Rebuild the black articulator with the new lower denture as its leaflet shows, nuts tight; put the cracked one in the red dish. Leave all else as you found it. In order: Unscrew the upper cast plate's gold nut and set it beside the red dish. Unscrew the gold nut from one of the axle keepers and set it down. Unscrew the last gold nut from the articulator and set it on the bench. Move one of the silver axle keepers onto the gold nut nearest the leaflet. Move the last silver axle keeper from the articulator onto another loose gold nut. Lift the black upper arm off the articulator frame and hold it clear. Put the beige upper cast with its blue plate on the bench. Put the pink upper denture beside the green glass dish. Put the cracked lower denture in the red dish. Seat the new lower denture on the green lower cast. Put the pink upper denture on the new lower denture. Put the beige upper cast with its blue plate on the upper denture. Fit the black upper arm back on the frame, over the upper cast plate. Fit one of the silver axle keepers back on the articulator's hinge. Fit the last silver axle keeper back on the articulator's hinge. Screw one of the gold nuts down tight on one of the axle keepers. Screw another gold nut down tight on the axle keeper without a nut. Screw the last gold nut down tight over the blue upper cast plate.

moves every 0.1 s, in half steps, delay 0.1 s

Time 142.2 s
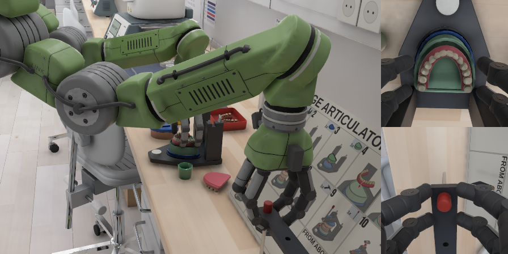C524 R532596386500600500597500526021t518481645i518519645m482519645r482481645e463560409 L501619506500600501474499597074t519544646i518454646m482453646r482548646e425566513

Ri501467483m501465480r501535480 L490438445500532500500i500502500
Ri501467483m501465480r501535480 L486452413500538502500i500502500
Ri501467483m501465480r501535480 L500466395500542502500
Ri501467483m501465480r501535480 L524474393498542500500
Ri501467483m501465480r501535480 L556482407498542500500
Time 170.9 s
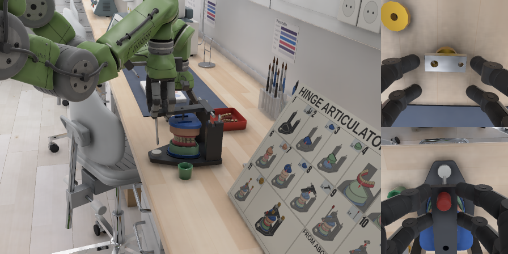C524 R485602502500600500475500597021t518481645i518518645m482519645r482481645e443560440 L496631565500600500403500475052t518534646i518466647m482466646r482533647e428575528

R498514498
R498516498
R498518498500498500500
hold
R498512496
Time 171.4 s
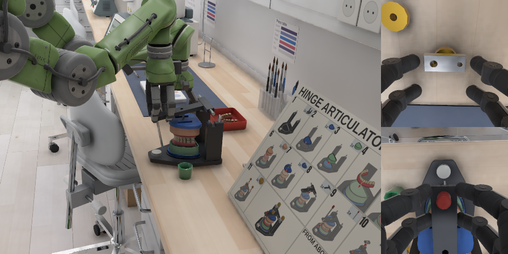C524 R485605502502600501474500597021t518481645i518518645m482518644r482481644e443562439 L496631565500600500403500475052t518534646i518466647m482466646r482533647e428575528

Rt500523489
hold
R498508496
R498500496497500506500
R500492498497500508500
R500486498497502510500
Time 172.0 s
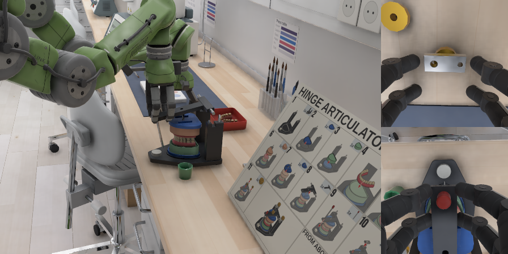C524 R485604502501600500475500597021t518481645i518518645m482518644r482481644e443561439 L496631565500600500403500475052t518534646i518466647m482466646r482533647e428575529

R502484498497500510500
R502480500497500508500
R502478500499500506500
R500484498498502504500
hold
